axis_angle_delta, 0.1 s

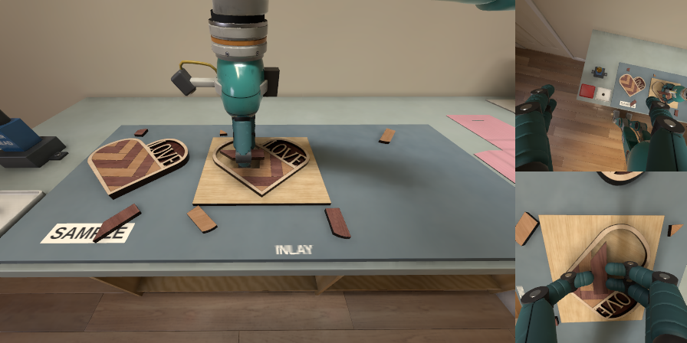R 423 23 49, 3 2 -100, 100 6 3, 14, tips 0 -18 130, 12 13 131, -12 13 131. L 323 434 496, 41 7 -91, 17 -99 0, 126, tips 0 75 145, 12 -74 147, -12 -74 147. Base. Head 0 45. Camera 189 0 239, 71 0 -71, 0 -100 0

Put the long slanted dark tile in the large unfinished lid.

right position: 0.3 1.0 -0.9; rotation: -0.10 0.31 -0.94 4.8; gripper: 0.0; thumb: 0.0 0.5 -0.2; index: 0.0 -0.4 -0.2; middle: 0.0 -0.4 -0.2
left position: 0.0 0.0 0.0; rotation: -0.62 -0.73 -0.29 0.1
head: 0.1 -0.1
